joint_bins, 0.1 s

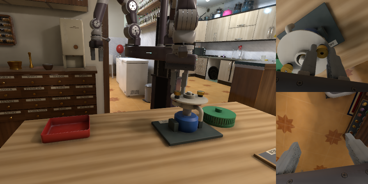R joints 15 8 27 124 0 20 -16, 321 -260 226, 0 0 -100, 0 100 0, 94. L joints 37 36 26 85 0 34 164, 405 444 170, 0 0 -100, 35 -94 0, 24. Torso joints 804. Base. Camera 873 717 305, -68 -68 -27, -72 70 3

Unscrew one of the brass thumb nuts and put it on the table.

128 128 128 128 128 128 128 255 128 125 127 129 128 131 128 0 128 128 128 128
